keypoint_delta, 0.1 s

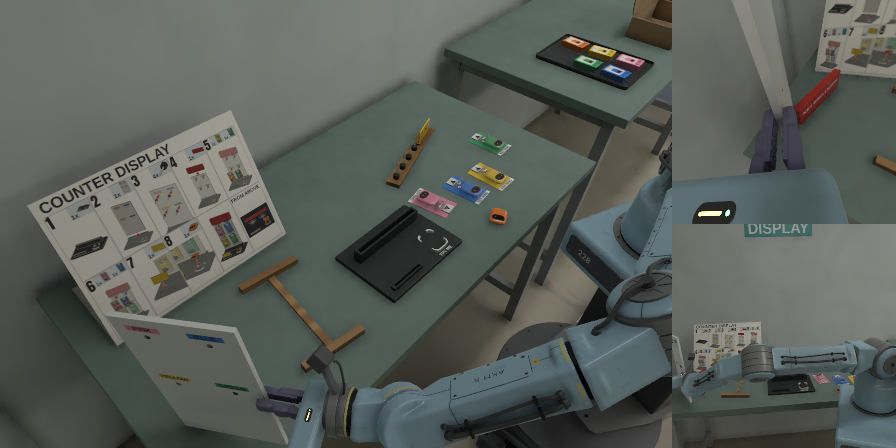R -91 674 340, -96 14 25, 25 -1 97, 7. Base. Camera 850, 0 70 71, 100 0 0

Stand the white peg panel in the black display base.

R521499515502498509498498495 B500500500
